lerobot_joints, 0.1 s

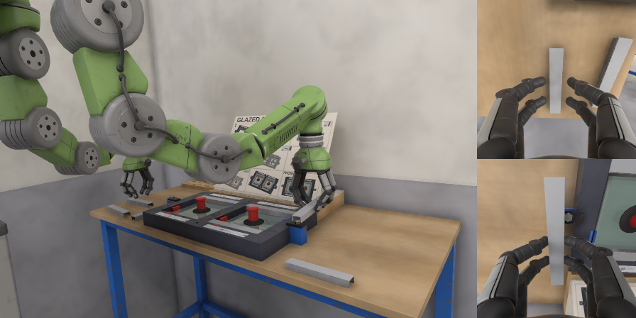R joints 13 10 43 61 121 147 14, 553 -302 90, 1 0 -100, -8 100 0, 19, tips 19 -17 146, 18 17 146, -18 17 146, -18 -17 146. L joints 27 6 38 66 126 140 99, 493 405 48, 0 0 -100, -100 -1 0, 32, tips 18 24 147, 18 -24 147, -18 -24 147, -18 24 146. Torso joints 711. Base. Camera -189 -697 351, 75 64 -16, 64 -76 -7
{"right_j1.pos": 12.5, "right_j2.pos": 9.5, "right_j3.pos": 42.7, "right_j4.pos": 60.7, "right_j5.pos": 121.1, "right_j6.pos": 146.5, "right_j7.pos": 13.8, "right_grip.pos": 15, "right_thumb_x.pos": 18.5, "right_thumb_y.pos": -17.2, "right_thumb_z.pos": 145.8, "right_index_x.pos": 18.4, "right_index_y.pos": 17.4, "right_index_z.pos": 145.7, "right_middle_x.pos": -18.4, "right_middle_y.pos": 17.3, "right_middle_z.pos": 145.8, "right_ring_x.pos": -18.4, "right_ring_y.pos": -17.3, "right_ring_z.pos": 145.8, "left_j1.pos": 26.8, "left_j2.pos": 6.1, "left_j3.pos": 37.5, "left_j4.pos": 65.7, "left_j5.pos": 125.6, "left_j6.pos": 140.4, "left_j7.pos": 99.4, "left_grip.pos": 25, "left_thumb_x.pos": 18.5, "left_thumb_y.pos": 23.7, "left_thumb_z.pos": 146.9, "left_index_x.pos": 18.4, "left_index_y.pos": -24.1, "left_index_z.pos": 146.7, "left_middle_x.pos": -18.4, "left_middle_y.pos": -23.7, "left_middle_z.pos": 146.7, "left_ring_x.pos": -18.4, "left_ring_y.pos": 23.9, "left_ring_z.pos": 146.5, "t1.pos": 711.1, "forward.pos": 0.0, "left.pos": 0.0, "turn_left.pos": 0.0}

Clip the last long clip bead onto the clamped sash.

{"right_j1.pos": 6.2, "right_j2.pos": 1.3, "right_j3.pos": 51.6, "right_j4.pos": 62.0, "right_j5.pos": 116.8, "right_j6.pos": 151.8, "right_j7.pos": 3.5, "right_grip.pos": 3, "right_thumb_x.pos": 18.5, "right_thumb_y.pos": -5.8, "right_thumb_z.pos": 141.5, "right_index_x.pos": 18.4, "right_index_y.pos": 0.2, "right_index_z.pos": 138.9, "right_middle_x.pos": -18.4, "right_middle_y.pos": 0.2, "right_middle_z.pos": 139.0, "right_ring_x.pos": -18.4, "right_ring_y.pos": 0.0, "right_ring_z.pos": 139.0, "left_j1.pos": 26.8, "left_j2.pos": 6.1, "left_j3.pos": 37.5, "left_j4.pos": 65.8, "left_j5.pos": 125.7, "left_j6.pos": 140.4, "left_j7.pos": 99.4, "left_grip.pos": 25, "left_thumb_x.pos": 18.5, "left_thumb_y.pos": 23.8, "left_thumb_z.pos": 146.9, "left_index_x.pos": 18.4, "left_index_y.pos": -24.3, "left_index_z.pos": 146.7, "left_middle_x.pos": -18.4, "left_middle_y.pos": -23.6, "left_middle_z.pos": 146.6, "left_ring_x.pos": -18.4, "left_ring_y.pos": 24.0, "left_ring_z.pos": 146.4, "t1.pos": 711.0, "forward.pos": -0.1, "left.pos": 0.1, "turn_left.pos": 0.0}
